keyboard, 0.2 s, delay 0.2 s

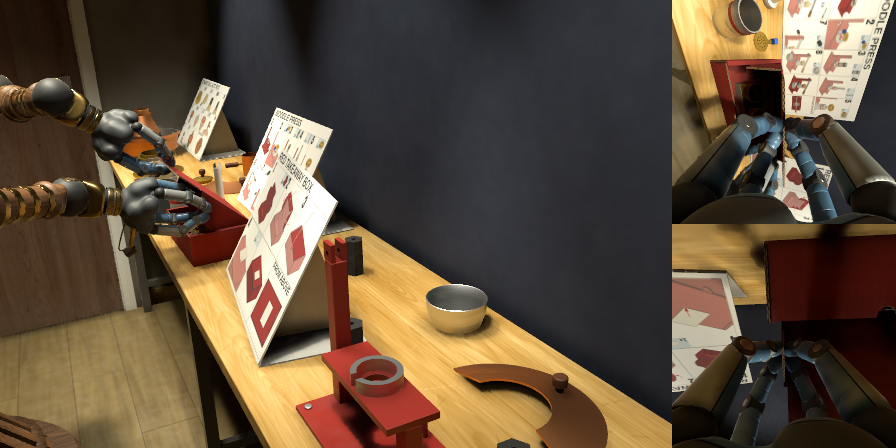R -329 440 1372, 86 29 42, -11 -70 70, 6, tips 0 -14 178, 11 0 178, 0 11 179, -13 0 179. L -424 352 1476, 69 64 33, 9 -54 84, 5, tips 0 12 178, 13 -1 178, 1 -12 178, -11 0 179. Base. Camera 566, -2 34 94, 100 6 0

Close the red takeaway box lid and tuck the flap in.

R> z6 thumb 0 -2 0 index 2 0 1 middle 0 2 0 ring -1 0 0 L> x5 index 0 1 0
